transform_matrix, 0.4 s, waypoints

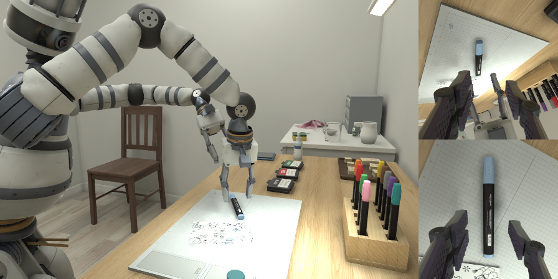R 480 -203 61, 6 19 -98, 95 -32 0, 50. L 509 -61 132, 3 -71 -70, 94 -21 25, 42. Camera 134 -837 339, 38 90 -19, 92 -39 -2
right matrix: 0.310 0.948 0.064 0.480 0.928 -0.317 0.195 -0.203 0.205 -0.001 -0.979 0.061; gripper: 0.050
left matrix: 0.328 0.944 0.027 0.509 0.667 -0.211 -0.714 -0.061 -0.669 0.252 -0.699 0.132; gripper: 0.042

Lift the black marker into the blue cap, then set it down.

right matrix: 0.310 0.949 0.064 0.478 0.928 -0.317 0.195 -0.210 0.205 -0.001 -0.979 0.116
left matrix: 0.328 0.944 0.027 0.509 0.667 -0.212 -0.714 -0.061 -0.669 0.252 -0.699 0.132
